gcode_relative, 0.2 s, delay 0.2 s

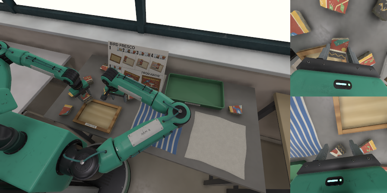R 455 -174 112, 0 -1 -100, -2 100 -1, 69. L 438 84 54, 1 0 -100, 91 -42 1, 55. Base. Camera 73 -499 838, 51 20 -84, 30 -95 -4

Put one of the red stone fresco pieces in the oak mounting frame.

T2 G91 G1 X-24.1 Y-7.9 Z10.1 A0.0 B0.1 C-12.8 S52.1
